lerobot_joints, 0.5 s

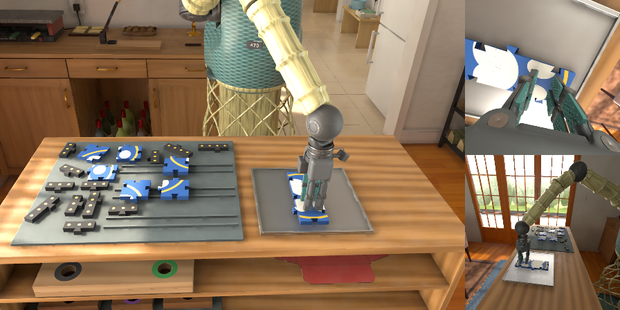R joints 118 -14 27 75 -25 -46 127, 811 158 45, 0 0 -100, 100 9 0, 28. Torso joints 683. Base. Camera 1680 -42 725, -85 -2 -53, -3 100 2
{"j1.pos": 117.9, "j2.pos": -14.1, "j3.pos": 26.8, "j4.pos": 75.0, "j5.pos": -24.5, "j6.pos": -46.1, "j7.pos": 127.4, "grip.pos": 25, "t1.pos": 682.7, "forward.pos": 0.0, "left.pos": 0.0, "turn_left.pos": 0.0}

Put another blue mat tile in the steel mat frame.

{"j1.pos": 117.2, "j2.pos": -14.5, "j3.pos": 26.2, "j4.pos": 75.1, "j5.pos": -24.5, "j6.pos": -45.2, "j7.pos": 127.6, "grip.pos": 25, "t1.pos": 682.7, "forward.pos": 0.0, "left.pos": 0.0, "turn_left.pos": 0.0}
